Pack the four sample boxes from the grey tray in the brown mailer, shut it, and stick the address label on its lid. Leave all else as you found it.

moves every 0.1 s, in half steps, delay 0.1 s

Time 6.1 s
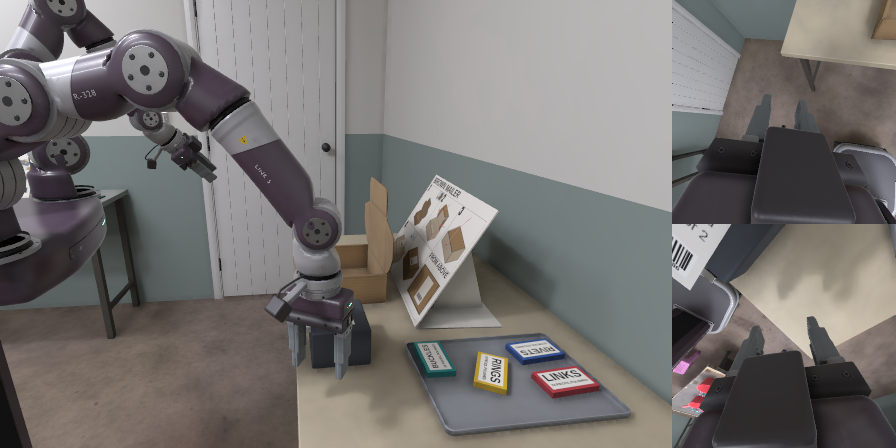C517 R501599376500600500592500461063e451491374 L417547528551569551525544414036e358450472

B562493500
B564493500
B564493500
B563493500
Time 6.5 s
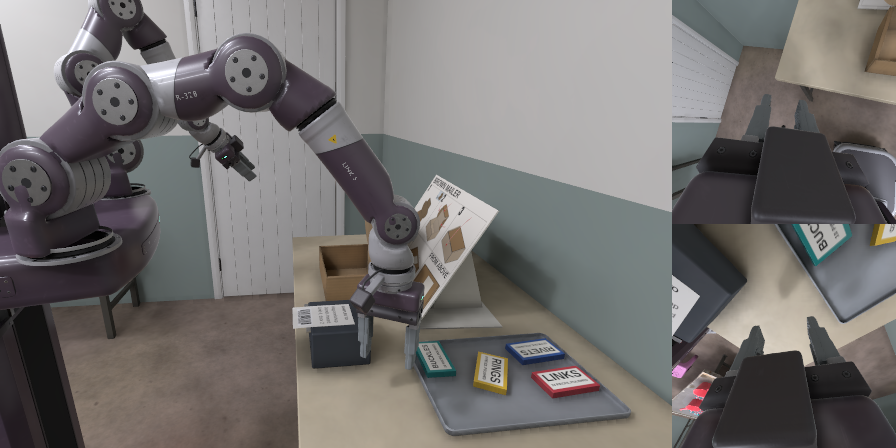C517 R529599382500600500592500461063e477491380 L445548534551569550525544414036e385450478

B561493500
L497498500 B556494499
B552494499
B546495500
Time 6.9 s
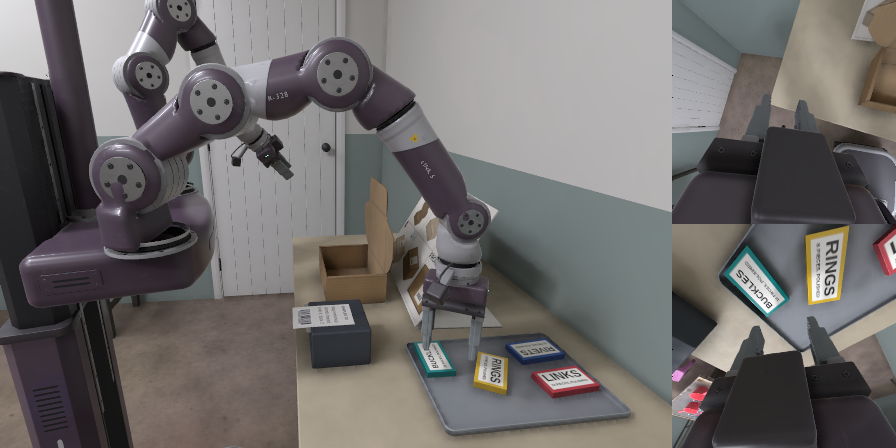C517 R555600387500600500592500460063e504490386 L471548540551570550525544414036e411450484

B539496500
B532497500
B524497500
B514498500
